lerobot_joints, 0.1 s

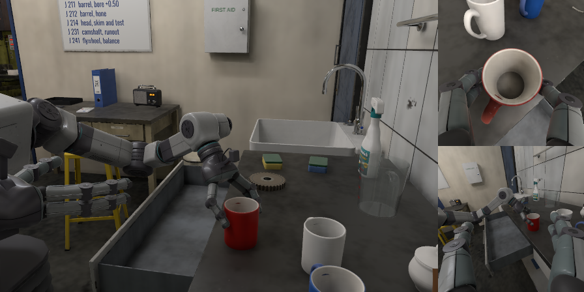R joints 29 39 -2 135 -82 55 -111, 447 -69 1108, 31 95 -7, 94 -32 -12, 126, tips 0 -75 146, 12 74 147, -12 74 147. L joints 53 47 -23 107 -113 76 -98, 651 190 929, 52 -44 -73, -65 -76 0, 74, tips 0 47 146, 12 -44 147, -12 -44 146. Torso joints 151. Camera 728 -474 1293, -18 94 -29, 98 19 1
{"right_j1.pos": 28.9, "right_j2.pos": 39.0, "right_j3.pos": -2.4, "right_j4.pos": 134.7, "right_j5.pos": -81.9, "right_j6.pos": 55.4, "right_j7.pos": -111.2, "right_grip.pos": 100, "right_thumb_x.pos": 0.0, "right_thumb_y.pos": -74.9, "right_thumb_z.pos": 145.6, "right_index_x.pos": 11.5, "right_index_y.pos": 73.6, "right_index_z.pos": 146.7, "right_middle_x.pos": -11.5, "right_middle_y.pos": 73.6, "right_middle_z.pos": 146.7, "left_j1.pos": 52.8, "left_j2.pos": 47.1, "left_j3.pos": -22.9, "left_j4.pos": 106.7, "left_j5.pos": -112.7, "left_j6.pos": 76.2, "left_j7.pos": -97.6, "left_grip.pos": 59, "left_thumb_x.pos": 0.0, "left_thumb_y.pos": 46.9, "left_thumb_z.pos": 146.1, "left_index_x.pos": 11.5, "left_index_y.pos": -44.1, "left_index_z.pos": 147.1, "left_middle_x.pos": -11.5, "left_middle_y.pos": -44.1, "left_middle_z.pos": 146.4, "t1.pos": 151.0}

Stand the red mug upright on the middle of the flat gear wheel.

{"right_j1.pos": 28.9, "right_j2.pos": 39.0, "right_j3.pos": -2.4, "right_j4.pos": 134.7, "right_j5.pos": -81.9, "right_j6.pos": 55.4, "right_j7.pos": -111.2, "right_grip.pos": 100, "right_thumb_x.pos": 0.0, "right_thumb_y.pos": -74.9, "right_thumb_z.pos": 145.6, "right_index_x.pos": 11.5, "right_index_y.pos": 73.6, "right_index_z.pos": 146.8, "right_middle_x.pos": -11.5, "right_middle_y.pos": 73.6, "right_middle_z.pos": 146.8, "left_j1.pos": 52.8, "left_j2.pos": 47.1, "left_j3.pos": -22.9, "left_j4.pos": 106.8, "left_j5.pos": -112.7, "left_j6.pos": 76.2, "left_j7.pos": -97.5, "left_grip.pos": 44, "left_thumb_x.pos": 0.0, "left_thumb_y.pos": 11.9, "left_thumb_z.pos": 138.1, "left_index_x.pos": 11.5, "left_index_y.pos": -18.1, "left_index_z.pos": 142.1, "left_middle_x.pos": -11.5, "left_middle_y.pos": -17.1, "left_middle_z.pos": 142.4, "t1.pos": 151.0}
